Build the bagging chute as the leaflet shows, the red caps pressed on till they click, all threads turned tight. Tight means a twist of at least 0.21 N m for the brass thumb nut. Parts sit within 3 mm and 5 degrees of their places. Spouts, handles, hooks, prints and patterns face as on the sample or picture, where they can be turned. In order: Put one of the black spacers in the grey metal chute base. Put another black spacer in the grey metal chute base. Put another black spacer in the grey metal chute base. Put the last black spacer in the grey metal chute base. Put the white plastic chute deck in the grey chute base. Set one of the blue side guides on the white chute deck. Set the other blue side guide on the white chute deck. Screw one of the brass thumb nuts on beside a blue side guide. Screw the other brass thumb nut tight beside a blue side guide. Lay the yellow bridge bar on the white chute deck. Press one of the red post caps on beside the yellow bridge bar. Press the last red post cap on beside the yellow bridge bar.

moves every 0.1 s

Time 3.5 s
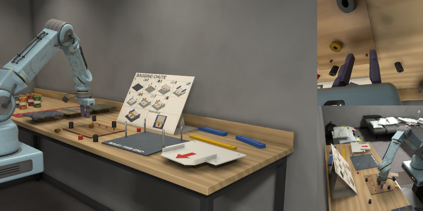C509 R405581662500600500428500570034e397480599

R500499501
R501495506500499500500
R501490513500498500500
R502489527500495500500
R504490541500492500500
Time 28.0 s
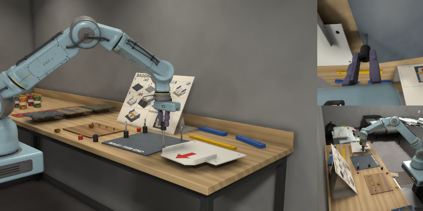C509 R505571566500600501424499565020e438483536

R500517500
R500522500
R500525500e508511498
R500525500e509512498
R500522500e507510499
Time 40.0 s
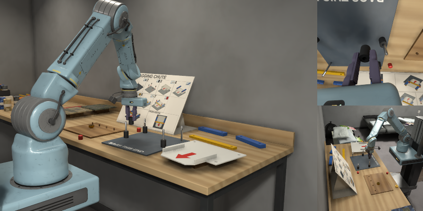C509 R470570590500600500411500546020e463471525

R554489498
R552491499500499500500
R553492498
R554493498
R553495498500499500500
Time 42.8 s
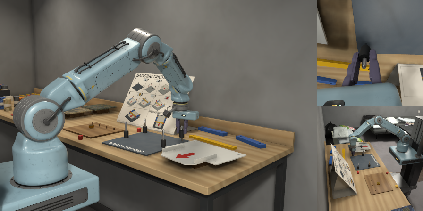C509 R524584588499600501410499544020e489495525

R500511500
R500507500
hold
R500501500
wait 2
R500501500500500500514
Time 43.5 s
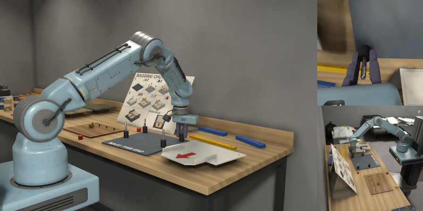C509 R524587588500600501410499544020e490497526

hold
hold
hold
hold
hold
R499488500
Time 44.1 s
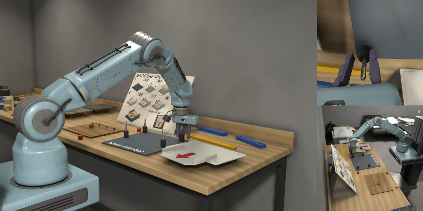C509 R524588588500600501410499544034e490497526

R498477499500501500500
R498471489500504500500
R499472475500508500500
R501477461500511500500
R500484452499513500500
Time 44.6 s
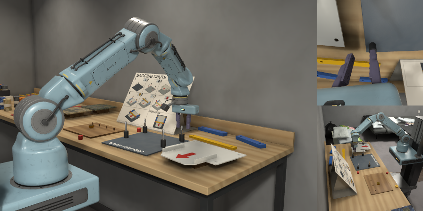C509 R523575578500600501415500553034e487484517

R500492447499515500500
R500497445500515500500
R501505449500514500500
R500511453500512500500
R499515469500509500500
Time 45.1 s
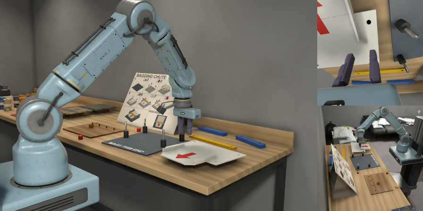C509 R523575550500600501432500573034e484472502

R500516484499506500500
R500511494
R500504499
hold
hold
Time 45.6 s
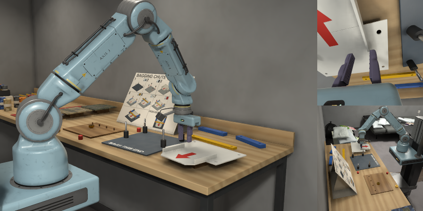C509 R523580546500600500436500577034e485473501

R501508499500500501484
R501515499
R501517499
R500512499e507507500
R500507499
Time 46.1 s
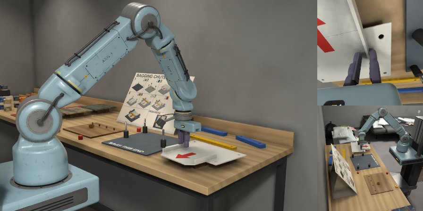C509 R523586546500600500436500577018e488477502

hold
hold
hold
R500500500500500500482
hold
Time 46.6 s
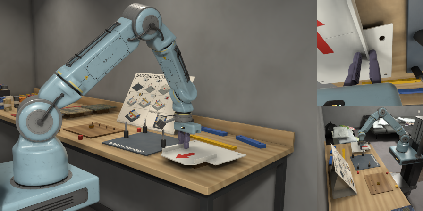C509 R524586545500600500436500577015e488477502

hold
hold
hold
hold
hold
hold
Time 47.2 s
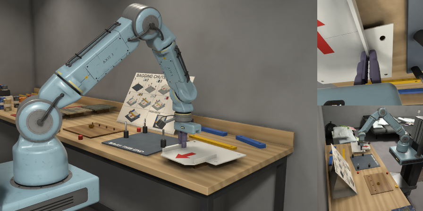C509 R523586545500600500436500577004e488477502

R500489500
R500476501
R496467505500499499500
R490463512500498499500
R482467520500498500500
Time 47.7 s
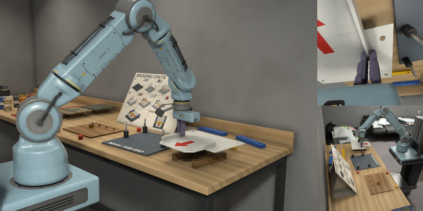C509 R521574548500600500435500576004e483470500

R476474527499498500500
R473480532499497500500
R472484532500497500500
R471488532500497500500
R471491533500497500500
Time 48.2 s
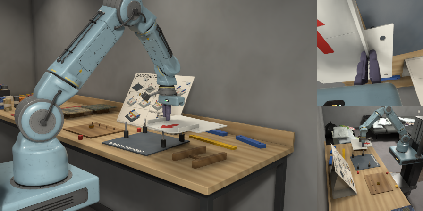C509 R507563564499600500432499573004e474466506

R470493535499497499500
R470494534499497499500e491503519
R470496533500497500500e492505518
R471499532500497500500e491506520
R470501534500497500500
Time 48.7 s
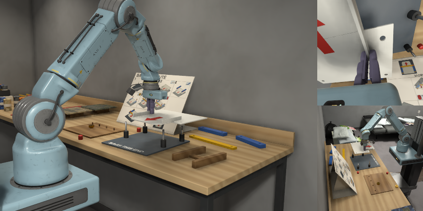C509 R491561582499600500428500569004e468468517

R470502535500497499500
R471506532500498499500
R473509530500498500500
R481512522500498500500
R489511512
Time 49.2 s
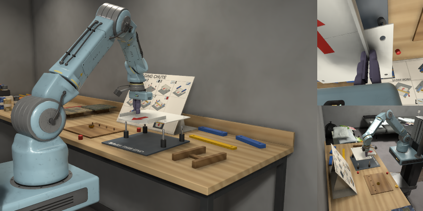C509 R477565599499600500425500566004e463474529

R495507505
R499504501
hold
hold
hold
R500504500499500499500
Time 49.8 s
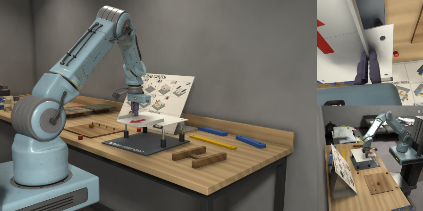C509 R475567600500600500425500566004e463476531

R500509500
R500511500499500499500
R500509500499500499500
R499508500
R500508500
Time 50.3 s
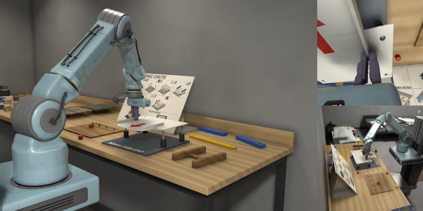C509 R475572600500600499425501566004e463478533

R500507500
R500505500
hold
hold
hold
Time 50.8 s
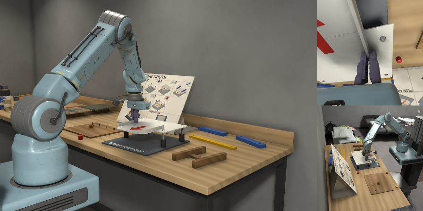C509 R475575600500600499425501566004e464479534

R500506500
R500512499
R500515500
R500513500
R500510500
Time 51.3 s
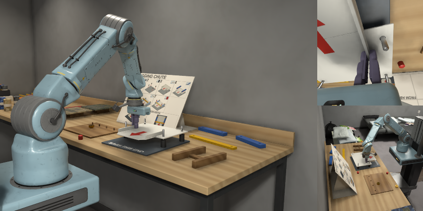C509 R475581600500600499425501566004e465482536

R500507499
R500504499
hold
hold
R500500500500500500512
hold
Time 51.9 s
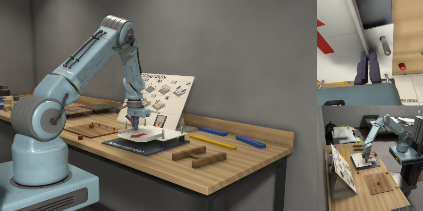C509 R475583600500600499425501566004e465483537

hold
hold
hold
hold
R501490501500498499522
R504479501501494499500
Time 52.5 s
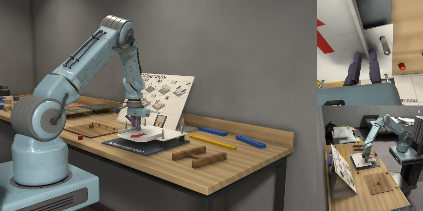C509 R475582600501600499424501565021e465482537

R519474498501486497500
R536476494501479495500
R547483493501474494500
R550488493501472493500
R552494493500471492500e523505485
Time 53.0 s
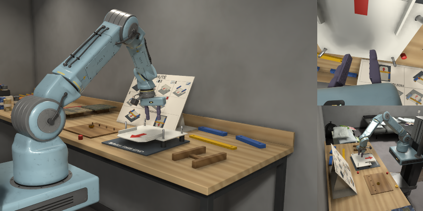C509 R494571598510599503405508531040e471479529

R550496493500471491500
R549498493499471491500
R547500493498471491500
R546501494497471491500
R547501493497471490500
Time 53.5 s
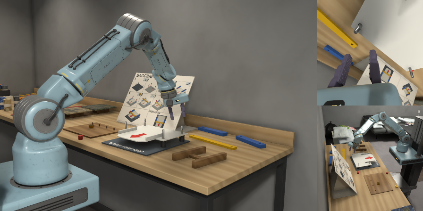C509 R521570594523597509406524477040e482483523

R545502493496472490500
R544502493495472489500
R544503494494473489500
R545504494494473489500
R546505494493473489500
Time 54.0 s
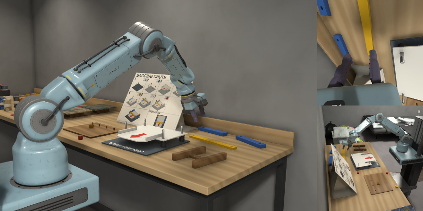C509 R545571590535592515437535431040e491491518

R545505494492473488500
R546505493491473488500
R546506493491474488500
R548507493490474487500
R548508493490474486500
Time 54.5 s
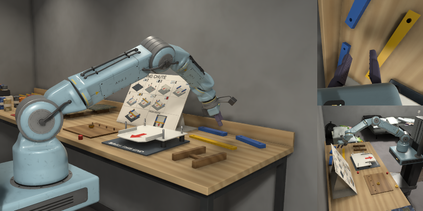C509 R570574587547586520485529406040e500503516

R550510493489475486500
R551511493488475487500
R547513494489478488500
R542514494490481489500
R532514496492486491500
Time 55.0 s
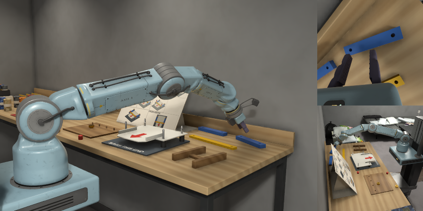C509 R596580583556579525531508405040e508526517

R521515497494490493500
R510509498497494495500
hold
R501500500
hold
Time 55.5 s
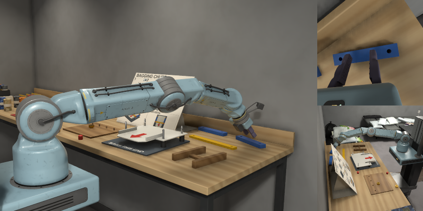C509 R602584582559576526540500409040e508534518

hold
hold
hold
R500501500
R499503500
R499505500
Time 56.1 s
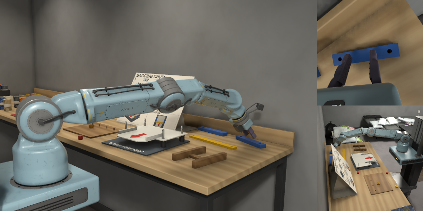C509 R601585582559576526540500409040e508535519

R499505500499500500500
R499506500
R499506500
R500506500
R500505500
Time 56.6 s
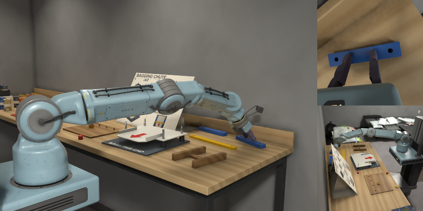C509 R601588582559576526540499408040e508536519

R500500500
R500500500
hold
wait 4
R497501497500500501500
R494502492499500503500
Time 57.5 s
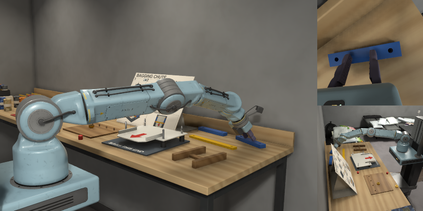C509 R601588582559577526540500408040e509535518

R492503486498500504500
R490503484498500505500
R488504481498500505500
R487504479498500505500
R487504478497500506500
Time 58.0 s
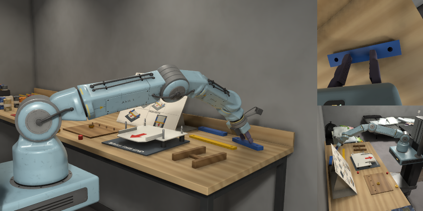C509 R595588573553582523540500408040e511523509

R486505478497500507500
R485505477497500507500
R485505477497500507500
R486505478497500507500
R486504478497500507500
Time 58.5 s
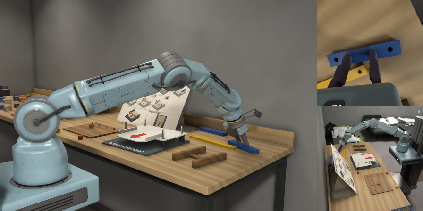C509 R588589561543588520541500409040e512513499

R487504479497500506500
R488504481497500505500
R490504483497500505500
R492504486498500505500
R495504491
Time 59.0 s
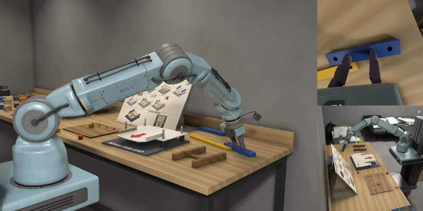C509 R582589553536592516541500409040e512508492

R497504496
R499504499
hold
R500504500499500501503
R500501500501505502500
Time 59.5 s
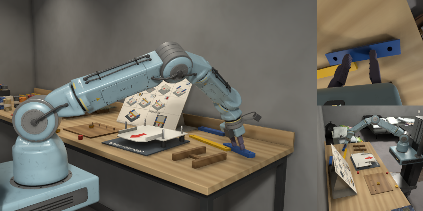C509 R581589551534593516541500409040e511507492

R499498501502511505500
R498495502504520508500
R497492502506528511500
R496493502506534512500
R495495503505535512500
